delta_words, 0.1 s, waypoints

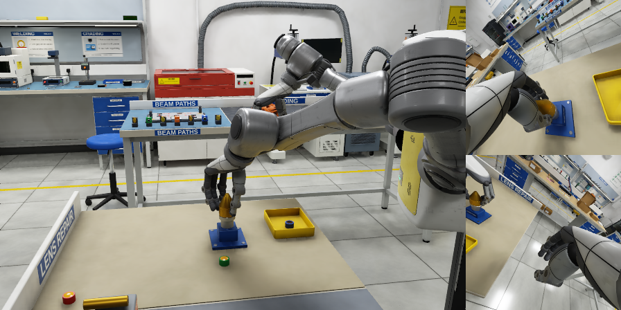R 106 270 1181, 0 100 0, -100 0 -6, 30, tips 15 28 134, 25 74 135, 7 74 135, -11 75 131. L -13 375 867, -1 100 0, 59 1 -81, 30, tips 15 -28 134, 25 -74 135, 6 -74 136, -11 -69 131. Camera 1282, 0 28 96, 100 0 0

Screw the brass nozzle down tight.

R right 0 open 1t500500500r500500500 L left 1 away 1 tipnear 1 cw 8 close 15t501473491i498516495m500509497r500500500
